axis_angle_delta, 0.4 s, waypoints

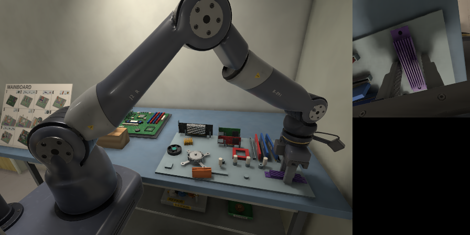R 284 -525 23, 0 1 -100, -100 4 0, 34. Base. Camera -183 -334 424, 86 28 -42, 27 -96 -7

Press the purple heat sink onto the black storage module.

position: 0.1 -0.1 0.1; gripper: 0.0
base: 0.0 0.0 0.0
